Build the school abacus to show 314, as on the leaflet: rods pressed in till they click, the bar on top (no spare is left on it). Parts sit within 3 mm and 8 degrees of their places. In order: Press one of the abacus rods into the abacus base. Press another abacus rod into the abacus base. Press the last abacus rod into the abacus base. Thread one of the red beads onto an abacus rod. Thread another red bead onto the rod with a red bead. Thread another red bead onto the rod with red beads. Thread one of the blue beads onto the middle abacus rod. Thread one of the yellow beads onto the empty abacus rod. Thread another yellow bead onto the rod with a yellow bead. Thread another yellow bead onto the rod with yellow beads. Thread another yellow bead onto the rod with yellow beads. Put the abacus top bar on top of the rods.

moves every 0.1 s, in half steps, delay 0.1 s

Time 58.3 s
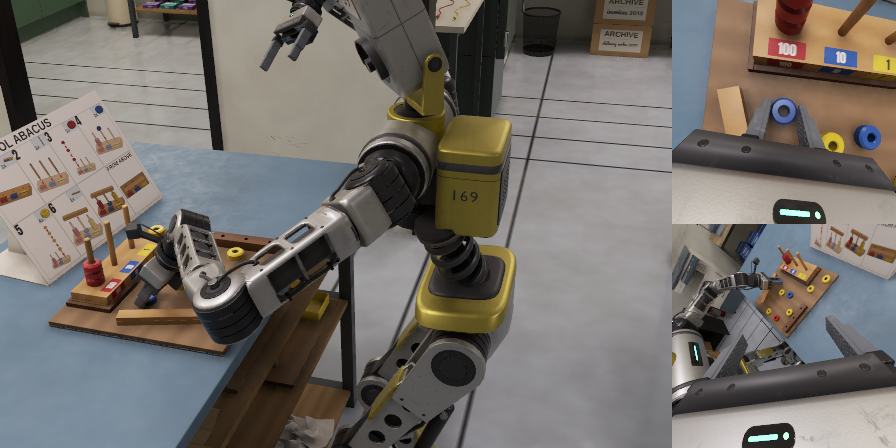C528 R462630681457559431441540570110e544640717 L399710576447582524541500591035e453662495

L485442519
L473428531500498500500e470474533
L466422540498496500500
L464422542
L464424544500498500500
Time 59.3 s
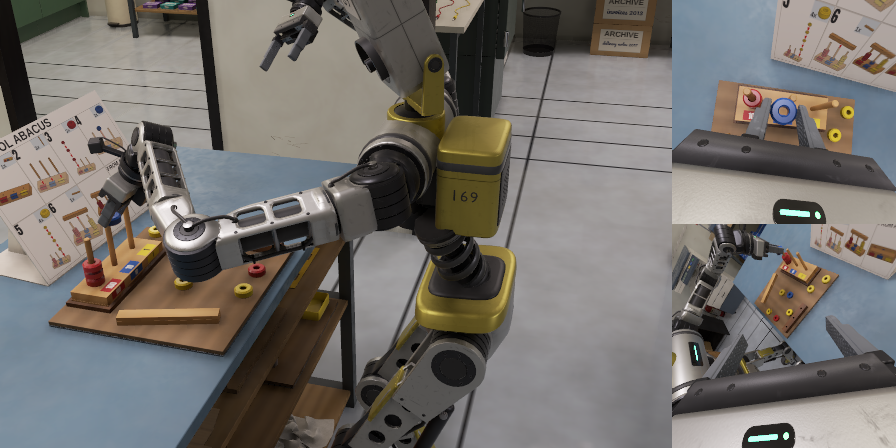C528 R462630681457559431441540570110e544640717 L381676597447582521537500593035e438649521

L479510523
L492508506
L500504500
hold
L500502500
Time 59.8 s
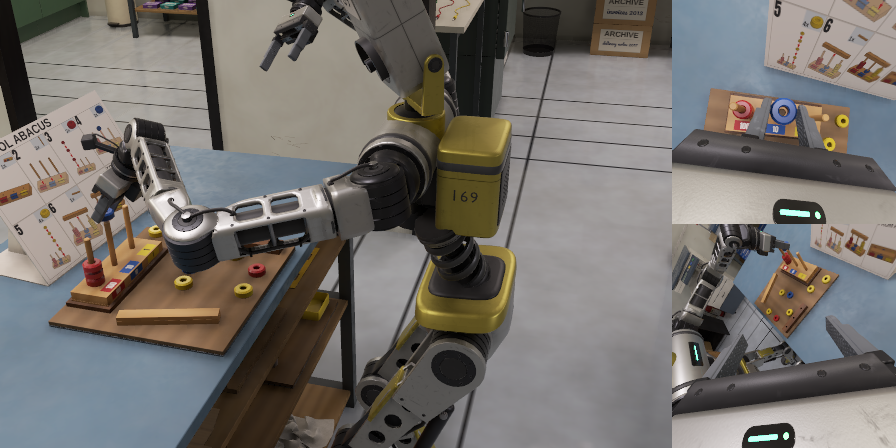C528 R462630681457559431441540570110e544640717 L378677600446582521537500593035e438650525

hold
L500502500
L500510500
L502522500
L502540498
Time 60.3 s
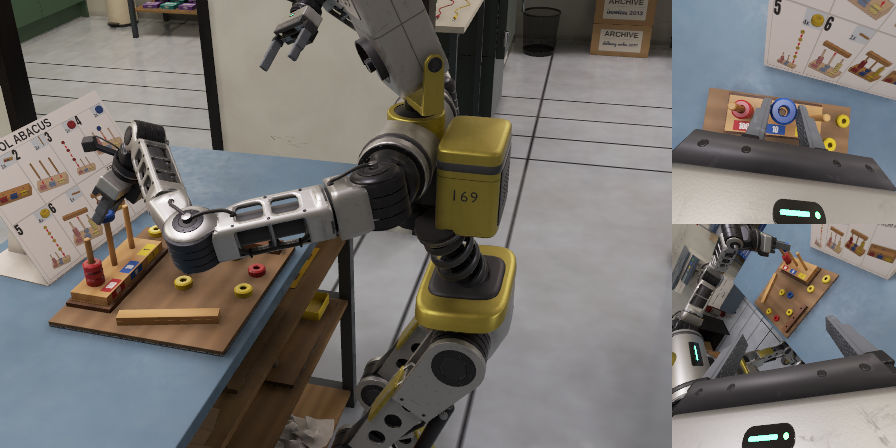C528 R462630681457558431441540570110e544640717 L378679600446582521537500593035e438650525

L500556498
L500570500
L500578500
L500574500
L500564502
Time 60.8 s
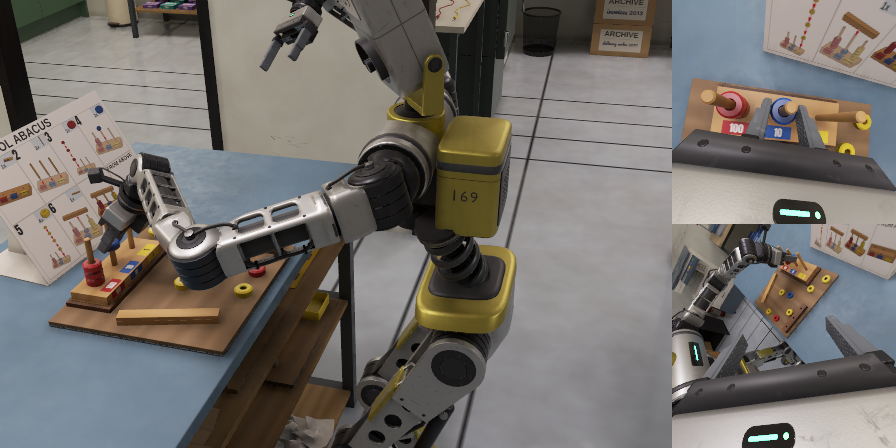C528 R462630681457559431441540570110e544640717 L379698600446582521536500593035e440659523

L500542500
L500520500
hold
hold
hold
L500500500500500500516
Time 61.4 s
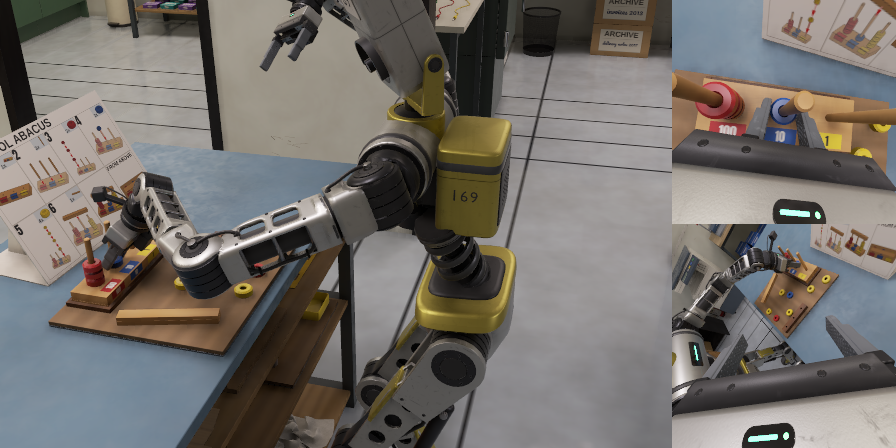C528 R462630681457559431441540570110e544640717 L378704600446582521537500593035e441662524

hold
hold
hold
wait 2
L516490493
L534480488
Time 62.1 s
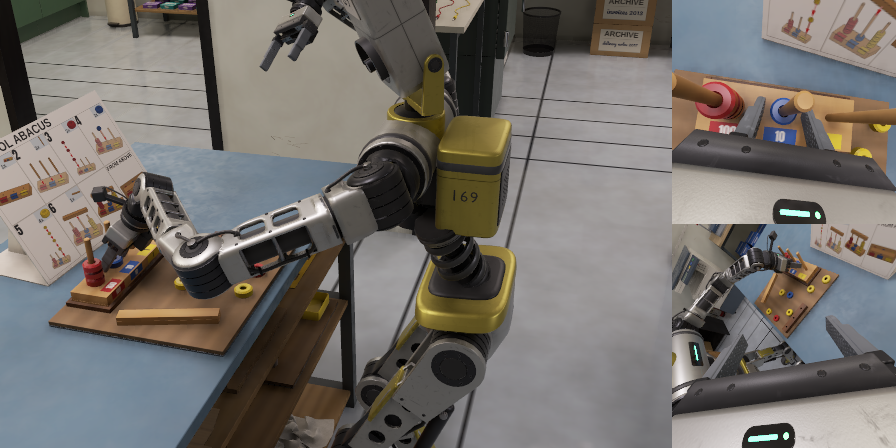C528 R462630681457559431441540570110e544640717 L379704600446582521537500593051e441662524

L553472482500502500500e504486462
L569474475498504498500
L581490472498504498500
L587508474500504498500
L589522476500504498500
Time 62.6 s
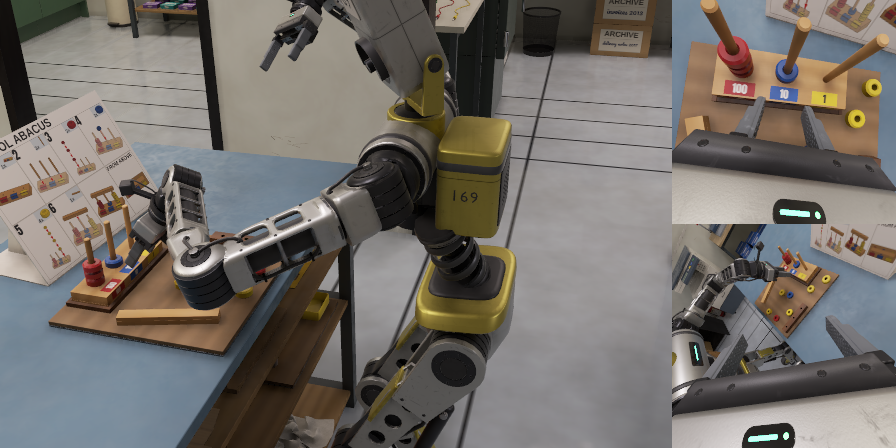C528 R462630681457558431441540570110e543640717 L396699594447582522539500592051e443660513

L585528478498504498500
L573524481498504498500
L555518485500504498500
L530516493
L510512498
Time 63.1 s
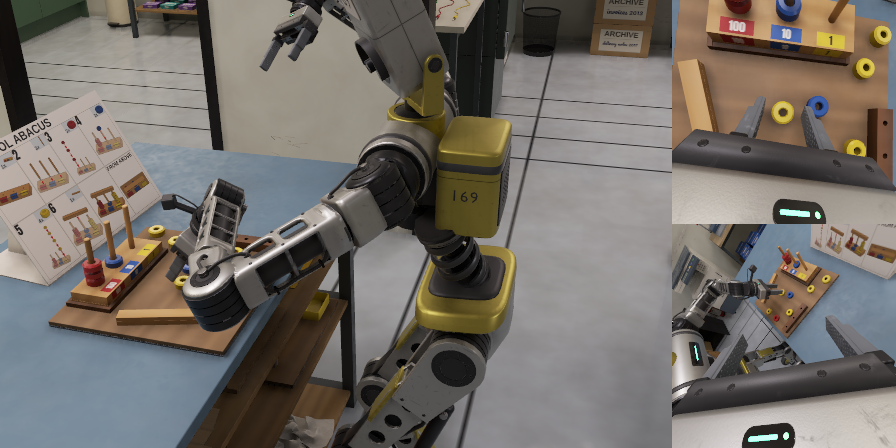C528 R462630681457558431441540570110e543640717 L416705589449582524542500591051e448664504

L500506500
hold
hold
hold
L496516504
L494530506
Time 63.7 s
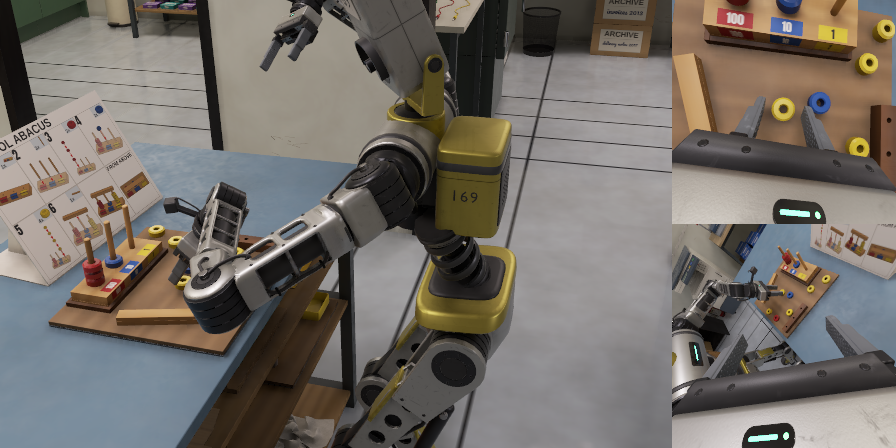C528 R462630681457559431441540570110e543640717 L416706589449583524542500591051e448664504

L494530504
L498520502
L500510502
L500504500
hold
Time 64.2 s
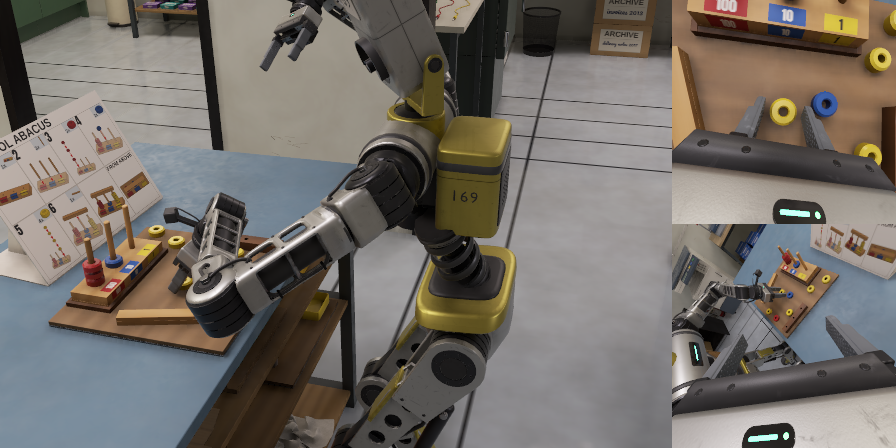C528 R462630681457559431441540570110e543640717 L415712590449583524542500591051e449667505

hold
L500500500500500500460
L500500500500500500460
L500500500500500500460
L500500500500500500490
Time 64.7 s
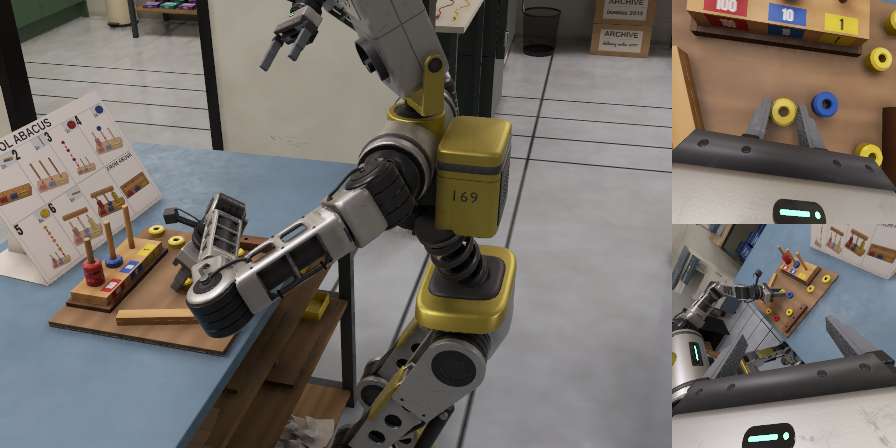C528 R462630681457559431441540570110e543640717 L414712590449583524542500591035e449667505

L498488502500500500490e494488502
L494468504500500500490
L483446515500498500500
L465432532
L450426544498496500500
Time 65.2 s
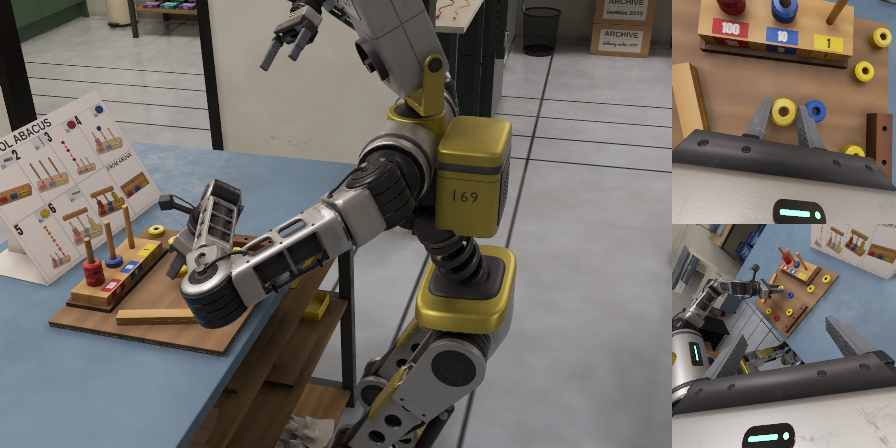C528 R462630681457559431441540570110e543640717 L410701593449583524541500591034e445662509

L444426549498496500500
L444426551500496500500
L444426549502496500500
L442430551500496502500
L440436553500496502500
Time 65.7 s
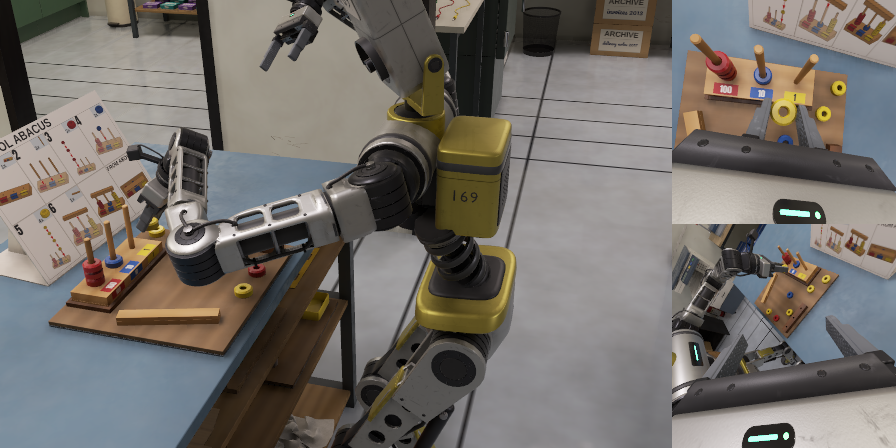C528 R462630681457559431441540570110e543640717 L397684605448583521538500592034e439655523

L442456551
L446486547500498502500
L461506532
L483510515
L496508502
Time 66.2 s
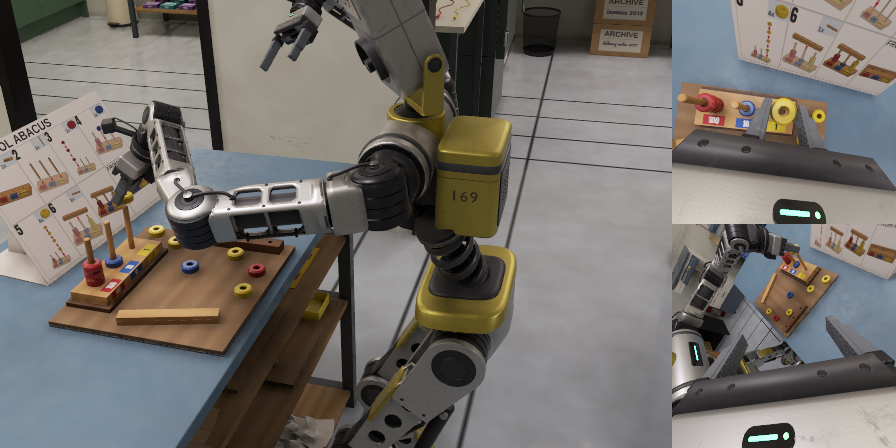C528 R462630681457559431441540570110e543640717 L384677617448583520536501593034e437649539

hold
hold
hold
L500510500
L498524500
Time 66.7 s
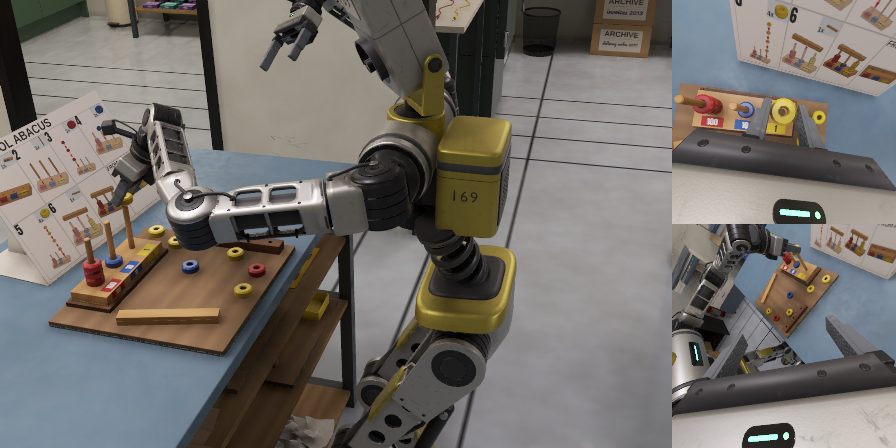C528 R462630681457558431441540570110e543640717 L384678617447583520536501593034e437649540

L498542500
L500556500
L500570498
L500576500
L500574500
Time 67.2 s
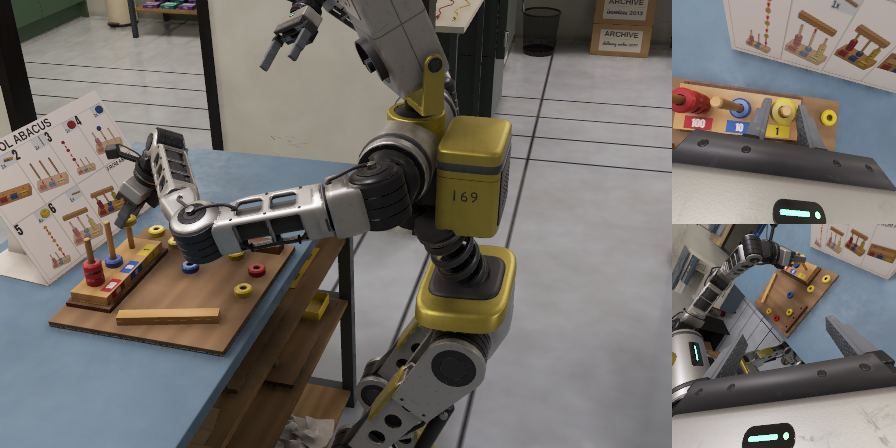C528 R462630681457559431441540570110e543640717 L383692617447583520536501593034e438655539

L500564500
L500542500
L500520500
hold
hold
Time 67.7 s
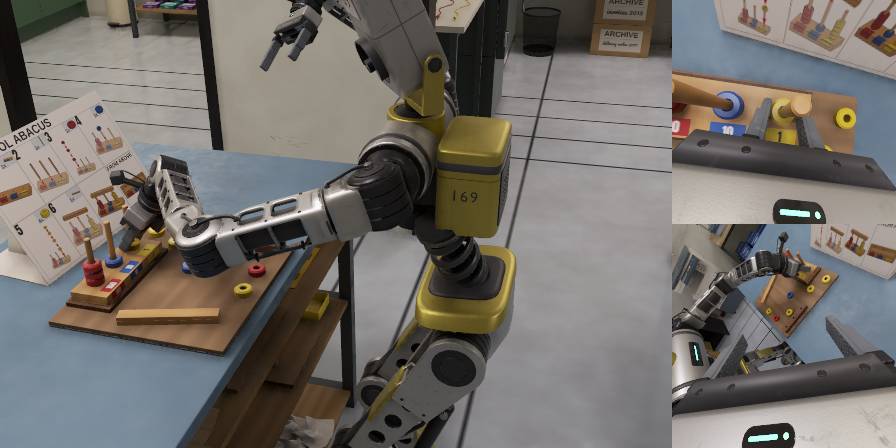C528 R462630681457559431441540570110e543640717 L383704617447582520536501593034e439662539

L500500500500500498517
hold
hold
hold
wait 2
L514488493
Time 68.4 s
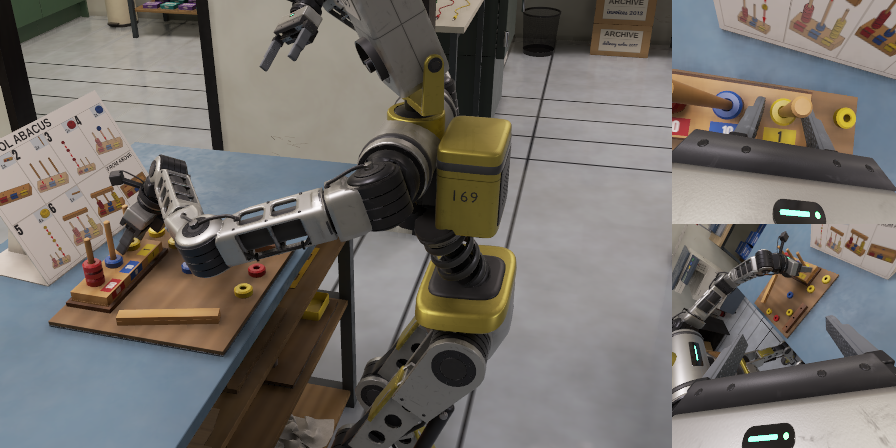C528 R462630681457559431441540570110e543640717 L383704617448583520536500593051e439662539

L531472487
L551456482502504502500
L561448483502508504500
L554460505502510504500
L540480534500510502500
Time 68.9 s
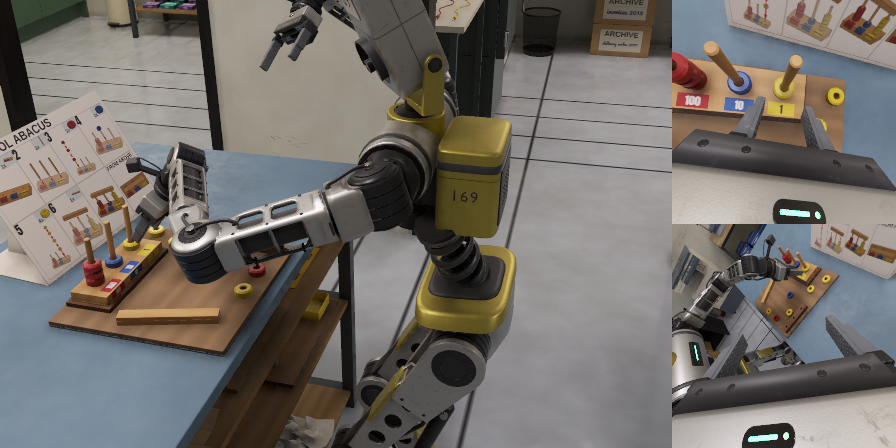C528 R462630681457558431441540570110e543640717 L395694613447581523540500592051e439660531

L513510563500510502500
L488532581502510502500
L478542589502510502500
L478542587502510504500
L481536575502510504500
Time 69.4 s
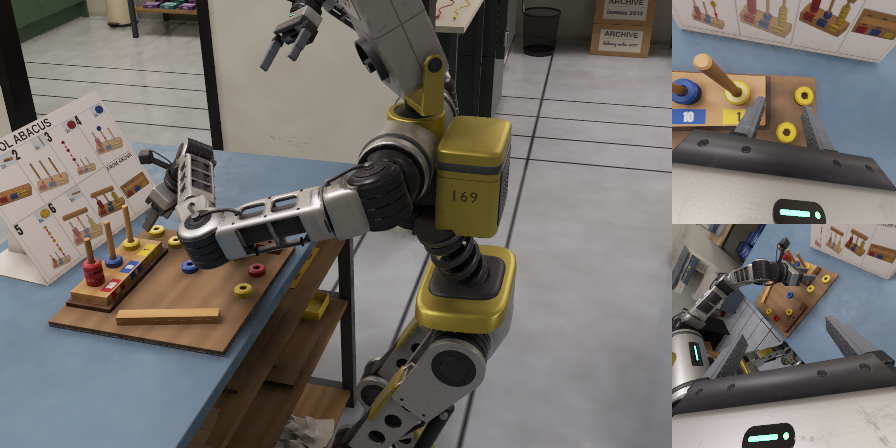C528 R462630681457559431441540570110e543640717 L395700632448580529548500588051e440661544

L485528557502508502500
L491518530
L496512510
L500506502500500502500
L500502500
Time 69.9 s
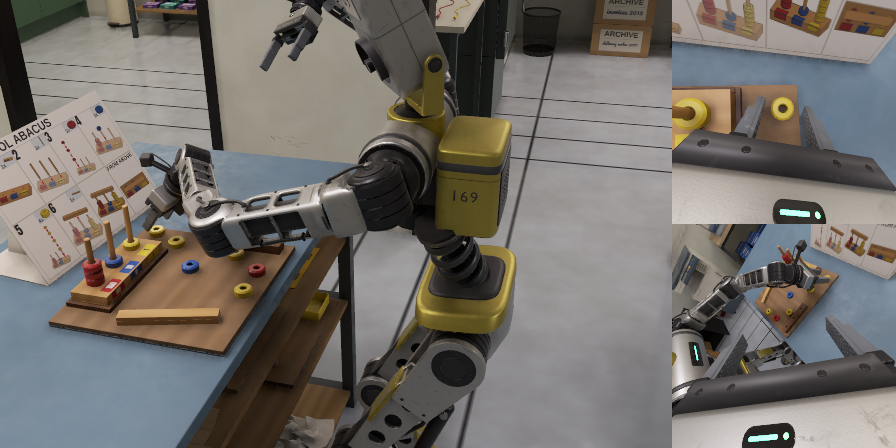C528 R462630681457559431441540570110e543640717 L392706642448579532552500585051e442663556

hold
hold
L496516502
L492530506
L492530506
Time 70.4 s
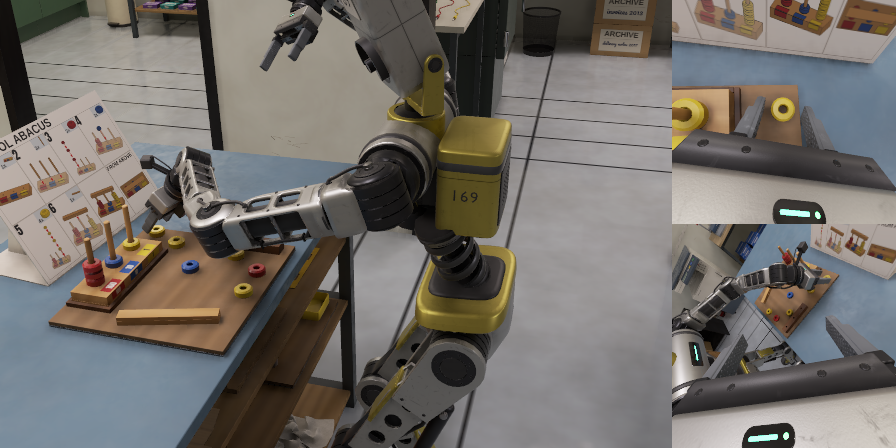C528 R462630681457559431441540570110e543640717 L391709643448579532552500585051e443664557

L496522502
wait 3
L500500500
L500500500500500500460
L500500500500500500460
L500500500500500500460
hold
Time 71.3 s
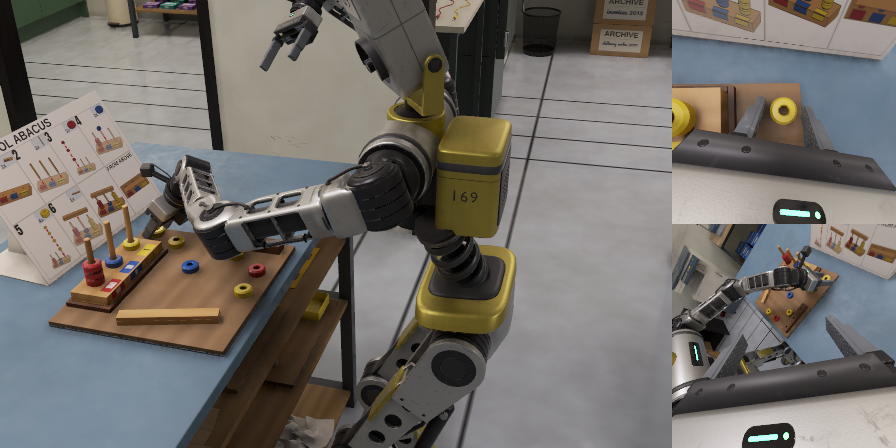C528 R462630681457559431441540570110e543640717 L391712643448579532552500585051e444665558

hold
L500500500500500500490
L500498500500500500490
L500482498500500500490
L498460494500498500500
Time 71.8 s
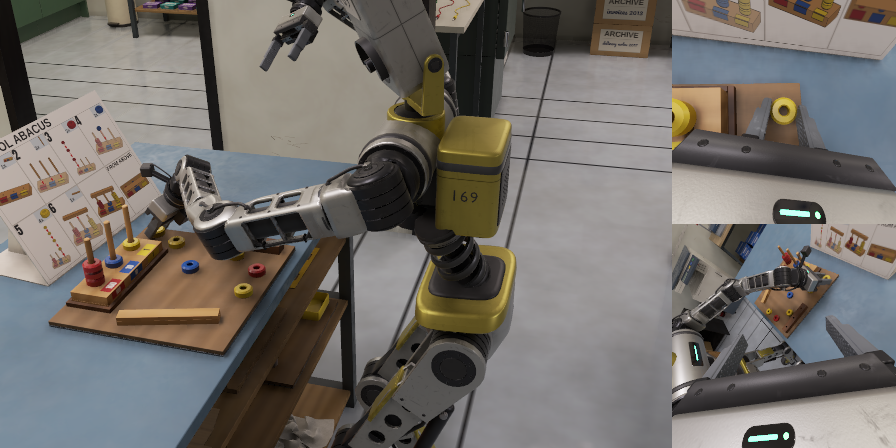C528 R462630681457559431441540570110e543640717 L391711643448579532552500585035e444665558

L495436484500494500500
L493422472500492500500
L490414464500490500500
L488412461500488498500
L488412461500488498500e485452477
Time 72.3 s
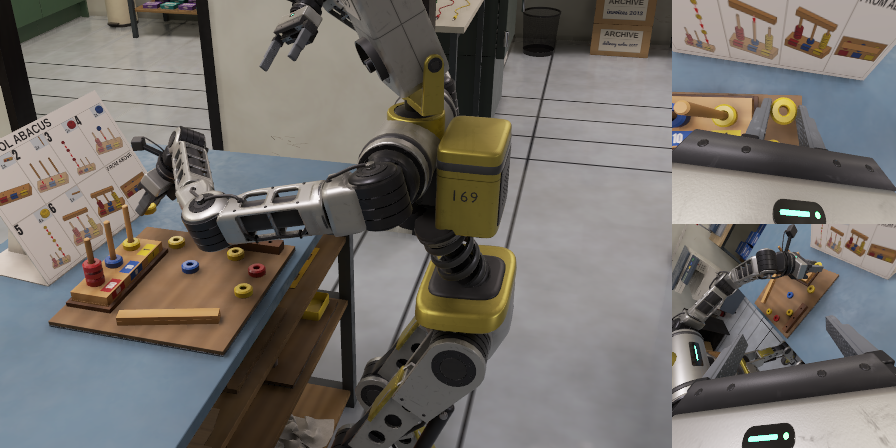C528 R462630681457558431441540570110e543640717 L389692637445579529546500589035e440658553

L488418457500490500500
L485440445498490500500
L483466435500490500500
L483492435500492500500
L485508445
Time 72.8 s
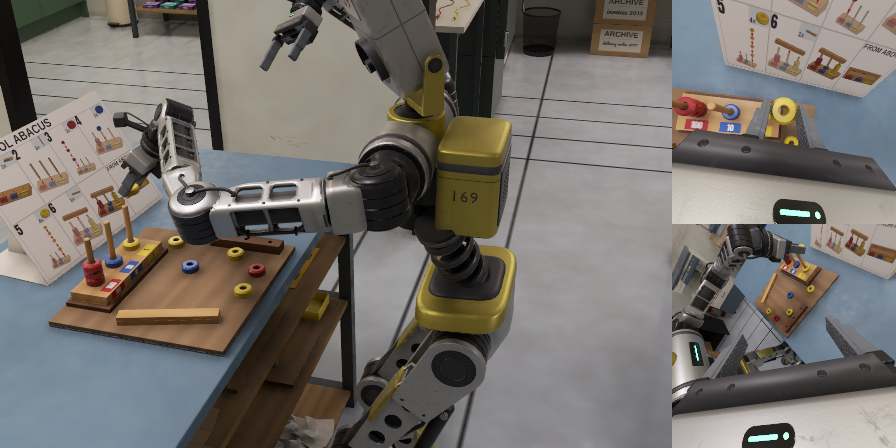C528 R462630681457558431441540570110e543641717 L385676622443579523537500593035e437649544

L491512468
L496508490
hold
L500502502500498500500
hold
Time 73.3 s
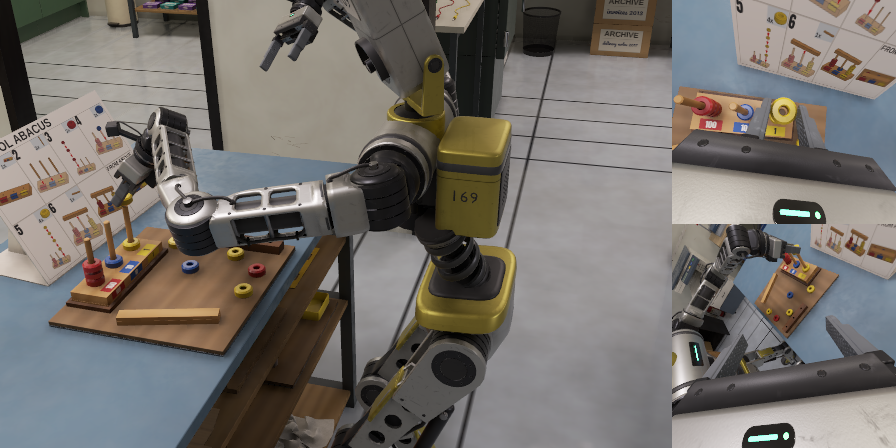C528 R462630681457559431441540570110e543641717 L384678617443579522536500593035e437650537

hold
L500508500
L500522498
L500550498
L500574500
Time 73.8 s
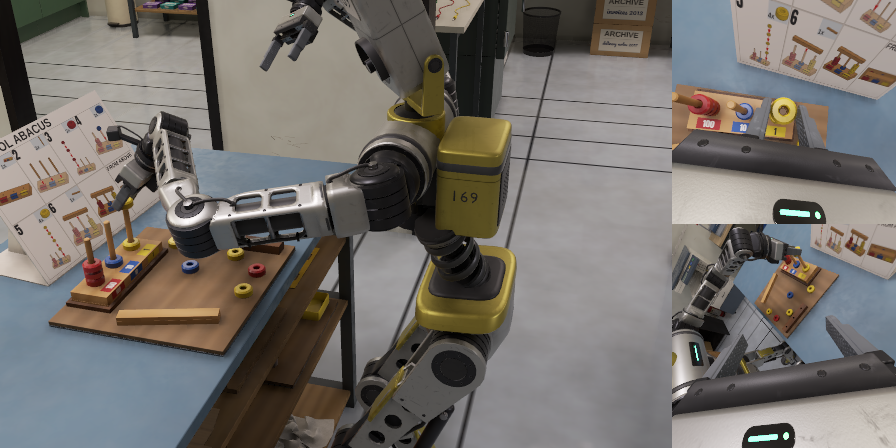C528 R462630681457559431441540570110e543641717 L384681616443579522536500593035e437651537

L500586500
L500582500
L500554500
L500524500
hold
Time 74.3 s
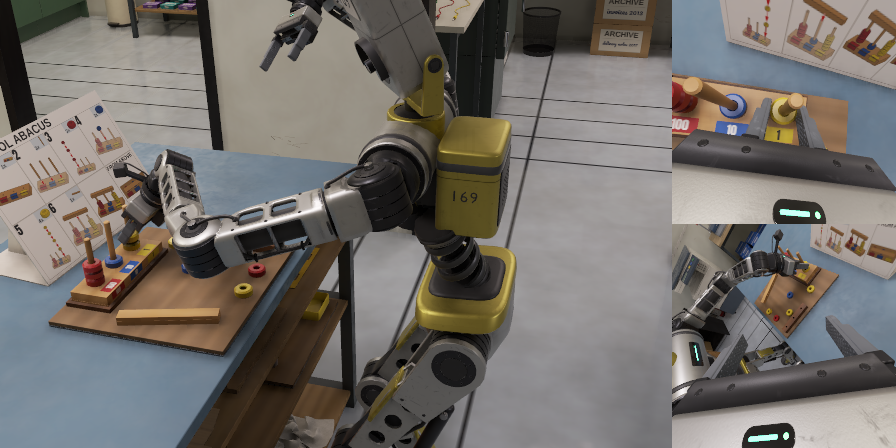C528 R462630681457559431441540570110e543641717 L384699616443579522536500593035e439660536

hold
L500500500
hold
L500500500500500500516
hold
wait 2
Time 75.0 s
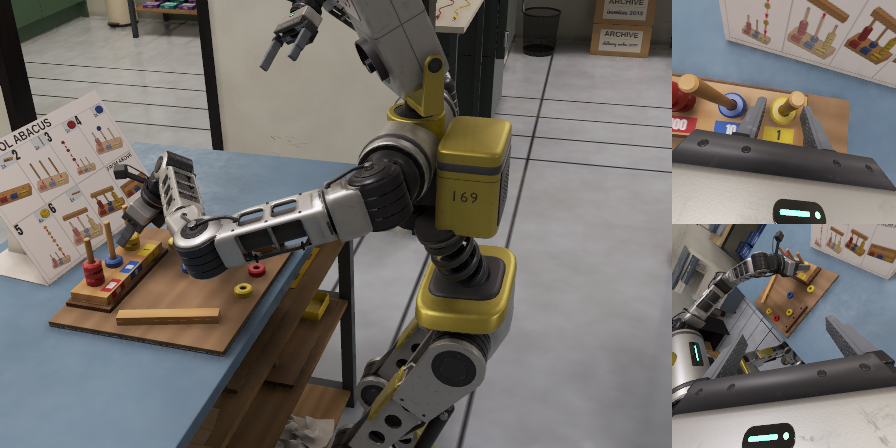C528 R462630681457559431441540570110e543641717 L384700616443579522536500593051e439661536

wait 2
L518488493500502500500
L537478486500506500500
L551472486500520498500
L557476487498532498500
L562486491498538498500
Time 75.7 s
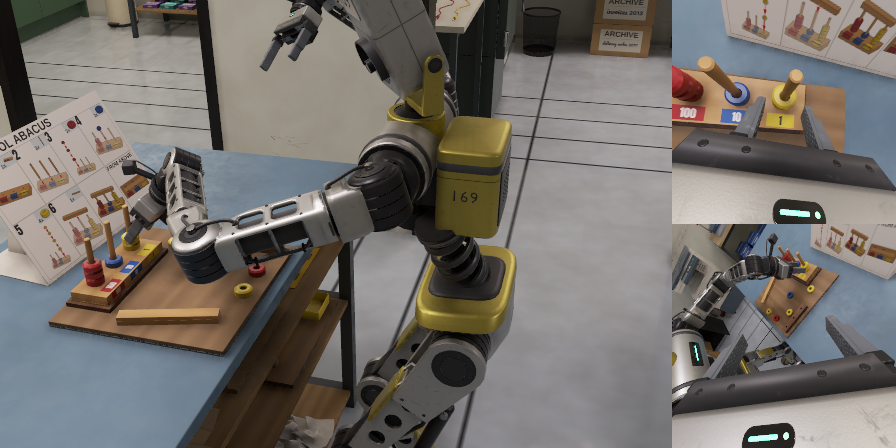C528 R462630681457558431441540570110e543641717 L392695614446579528545500589051e439660528

L566498497498538498500
L568510503498538498500
L568518505498540498500
L568520505498540496500
L568520505498538498500
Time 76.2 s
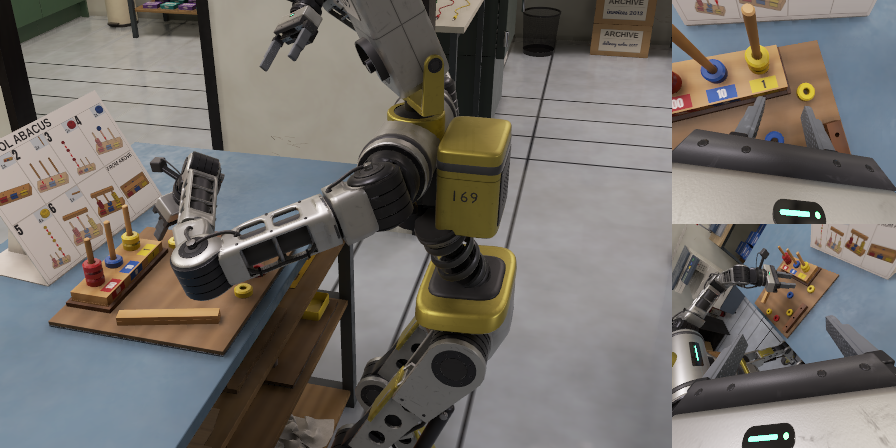C528 R462630681457558431441540570110e543641717 L409696614458580542571501570051e441661519

L568520505498538498500
L568520503498538498500e505498482
L568520505498538498500
L566518503498538498500
L566518503498536496500
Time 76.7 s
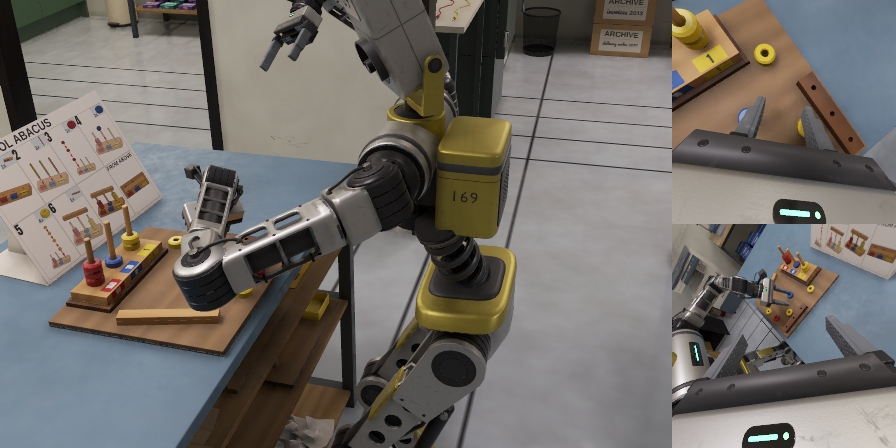C528 R462630681457559431441540570110e543641717 L427701615476582552592501540051e443662514

L558516501498532498500
L534514502498520498500
L512512501
hold
L500502500500500500500
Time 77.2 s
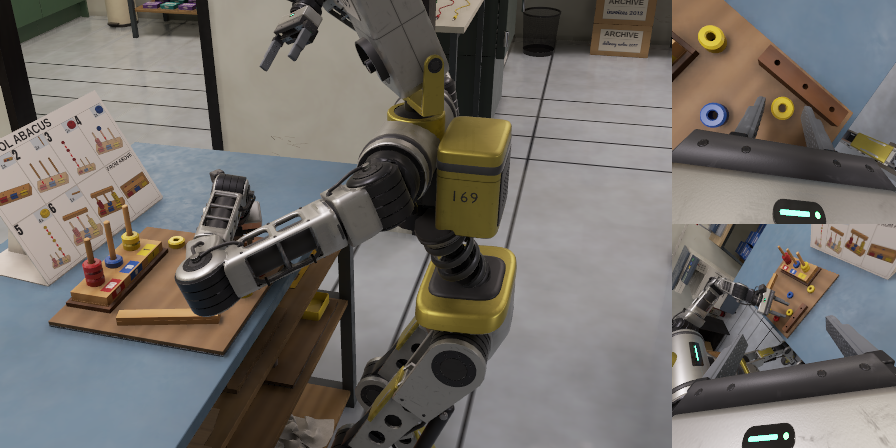C528 R462630681457559431441540570110e543641717 L439706615490583555598500518051e444663513

hold
hold
L498514504
L498528508
L498530508
L498522504
